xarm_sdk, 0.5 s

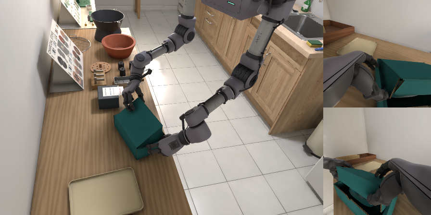R 440 -82 924, 10 70 -71, 95 13 27, 58, tips 17 11 125, 24 82 125, 5 87 125, -12 41 59, -28 39 53. L 485 129 885, 0 -71 -71, -99 -7 8, 71, tips 16 -3 125, 24 -89 125, 5 -90 125, -11 -40 66, -27 -37 60. Base. Camera 977 657 1748, -51 -54 -67, -77 63 8
right.set_servo_cartesian([440.4, -82.3, 924.4, 158.9, -40.9, 112.1])
right.set_gripper_position(518)
right.move_thumb(17.2, 11.0, 124.8)
right.move_index(23.7, 81.8, 125.4)
right.move_middle(5.0, 87.2, 125.3)
right.move_ring(-11.5, 41.1, 59.2)
right.move_little(-27.5, 39.3, 53.5)
left.set_servo_cartesian([485.1, 129.0, 884.8, 173.9, -44.7, -81.5])
left.set_gripper_position(633)
left.move_thumb(15.6, -2.8, 124.6)
left.move_index(24.3, -89.0, 125.0)
left.move_middle(5.0, -89.6, 124.9)
left.move_ring(-11.3, -40.0, 66.1)
left.move_little(-27.0, -37.4, 59.6)
base.move(0.0, 0.0, 0.0)

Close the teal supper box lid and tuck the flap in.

right.set_servo_cartesian([438.7, -82.6, 919.3, 159.5, -41.0, 111.7])
right.set_gripper_position(428)
right.move_thumb(15.1, 10.3, 124.8)
right.move_index(23.6, 83.5, 125.4)
right.move_middle(5.0, 83.8, 125.2)
right.move_ring(-11.5, 40.6, 62.7)
right.move_little(-27.4, 38.2, 56.1)
left.set_servo_cartesian([481.9, 129.2, 878.3, 175.9, -44.3, -83.3])
left.set_gripper_position(497)
left.move_thumb(3.6, -15.9, 123.6)
left.move_index(24.3, -88.3, 125.1)
left.move_middle(5.0, -89.5, 124.7)
left.move_ring(-11.3, -39.9, 66.2)
left.move_little(-27.0, -37.4, 59.7)
base.move(0.1, 0.0, 0.0)
